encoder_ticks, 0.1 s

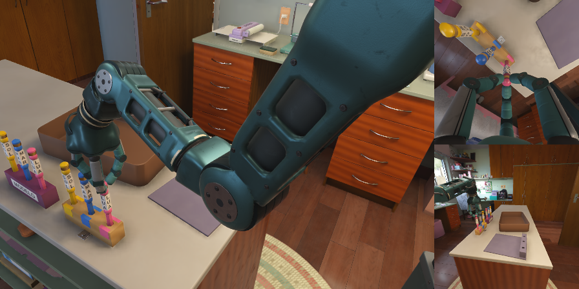R joints 27 16 93 19 -73 152, 495 -172 172, 0 0 -100, -100 -3 0, 13, tips 0 -14 152, 13 7 152, -13 8 152. Torso joints 832. Base. Camera 158 244 614, 20 -80 -56, -96 -28 6
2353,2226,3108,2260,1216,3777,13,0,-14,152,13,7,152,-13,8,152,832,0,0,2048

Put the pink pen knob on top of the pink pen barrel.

2336,2218,3119,2183,1244,3896,0,0,-7,149,4,0,146,-3,2,146,832,0,0,2048
